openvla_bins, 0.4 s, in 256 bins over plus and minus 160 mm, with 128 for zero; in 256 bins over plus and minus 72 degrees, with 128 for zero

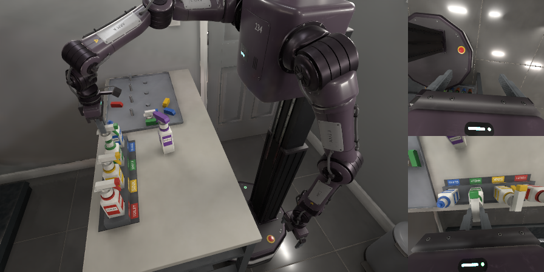R -369 -29 818, 0 72 69, 28 67 -69, 16. L 406 457 1051, 1 72 70, 28 67 -69, 110. Base. Camera 1625, 0 -72 -69

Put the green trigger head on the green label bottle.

127 137 136 128 128 128 0 128 128 128 128 128 128 255 128 128 128
